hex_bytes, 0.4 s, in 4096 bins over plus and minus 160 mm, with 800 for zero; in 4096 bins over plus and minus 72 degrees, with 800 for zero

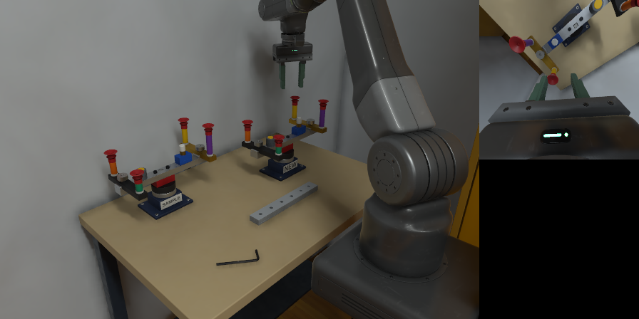R 154 337 1207, 2 100 0, -98 2 -18, 46. Base. Camera 1380, -1 44 90, 100 2 0

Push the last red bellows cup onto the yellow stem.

9BE97463B7F47FA65B940800800800
